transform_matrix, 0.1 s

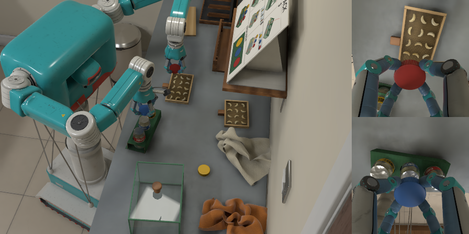R 398 -15 146, 0 0 -100, -38 -92 0, 38, tips 0 -27 122, 26 0 122, 0 25 122, -26 0 123. L 378 245 139, -1 0 -100, 25 97 -1, 39, tips 0 26 123, 27 0 123, 0 -26 123, -25 0 123. Base. Camera 1062 -912 1419, -33 56 -76, 86 51 0
right matrix: 0.924 -0.383 -0.003 0.398 -0.383 -0.924 0.001 -0.015 -0.003 0.000 -1.000 0.146; gripper: 0.038; thumb: 0.000 -0.027 0.122; index: 0.026 0.000 0.122; middle: 0.000 0.025 0.122; ring: -0.026 0.000 0.123
left matrix: -0.968 0.252 -0.010 0.378 0.252 0.968 -0.004 0.245 0.008 -0.007 -1.000 0.139; gripper: 0.039; thumb: 0.000 0.026 0.123; index: 0.027 0.000 0.123; middle: 0.000 -0.026 0.123; ring: -0.025 0.000 0.123
base: 0.000 0.000 0.000

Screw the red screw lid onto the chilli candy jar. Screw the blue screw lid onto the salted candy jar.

right matrix: 0.921 -0.380 0.083 0.392 -0.384 -0.923 0.027 -0.016 0.067 -0.057 -0.996 0.129; gripper: 0.023; thumb: 0.000 -0.010 0.115; index: 0.003 -0.002 0.112; middle: 0.000 0.003 0.112; ring: -0.002 -0.002 0.112
left gripper: 0.024; thumb: 0.000 0.010 0.115; index: 0.003 0.000 0.111; middle: 0.002 -0.002 0.112; ring: -0.002 0.000 0.112
